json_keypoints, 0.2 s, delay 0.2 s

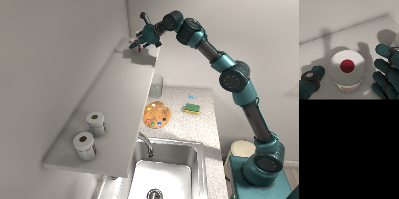R 718 -312 1409, 75 -33 -58, -40 -91 0, 73, tips 0 -47 145, 35 45 146, 12 45 147, -12 45 147, -35 45 147. Camera 498 655 1823, 13 -77 -63, -99 -15 -3
{"arm": {"points": [628.3, -271.8, 1478.5, 736.7, -269.2, 1409.2, 699.1, -354.3, 1409.6], "thumb": [0.0, -46.5, 144.7], "index": [34.5, 44.6, 146.4], "middle": [11.5, 44.9, 146.9], "ring": [-11.5, 44.5, 146.6], "little": [-34.5, 44.5, 146.6]}}

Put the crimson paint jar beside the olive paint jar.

{"arm": {"points": [630.1, -271.9, 1477.1, 736.6, -274.1, 1408.1, 703.1, -349.8, 1408.5], "thumb": [0.0, -39.5, 144.7], "index": [34.5, 37.6, 146.4], "middle": [11.5, 37.9, 146.9], "ring": [-11.5, 37.5, 146.6], "little": [-34.5, 37.5, 146.5]}}
